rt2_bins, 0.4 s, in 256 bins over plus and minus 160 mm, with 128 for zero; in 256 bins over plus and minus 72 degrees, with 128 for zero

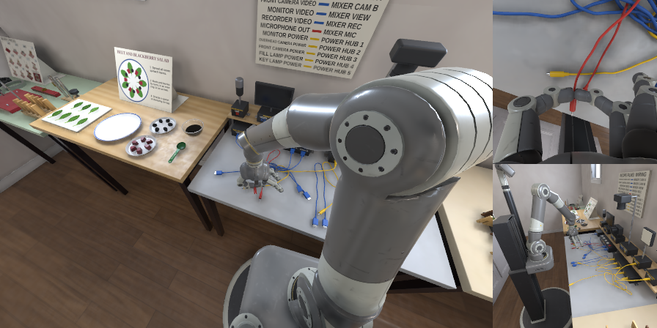R 396 248 45, 2 -5 -100, 36 -93 6, 0, tips 0 -13 158, 30 108 170, 0 9 160, -30 108 169. Base. Head 16 52. Camera 13 178 701, 59 17 -79, 28 -96 0

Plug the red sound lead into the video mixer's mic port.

0 134 127 149 128 128 137 255 128 130 127 128 123 131 128 125 126 128 121 132 128 128 128 128 128
